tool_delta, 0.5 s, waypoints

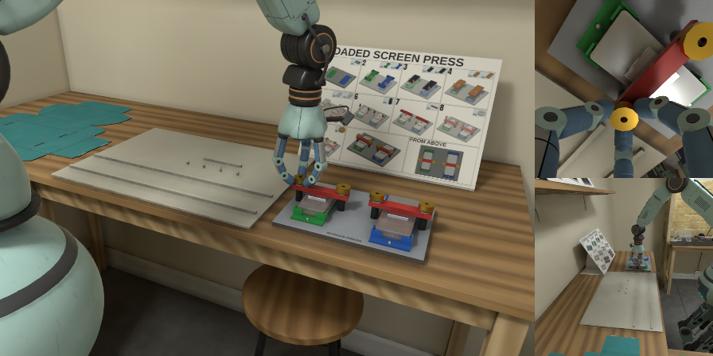R 74 359 775, 0 100 0, -26 0 -97, 22, tips 0 -19 146, 16 10 147, -16 9 147. Base. Camera 424, 1 42 91, 100 -3 0

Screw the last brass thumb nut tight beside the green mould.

R501501499500500557510t500495500i503502500m497502500
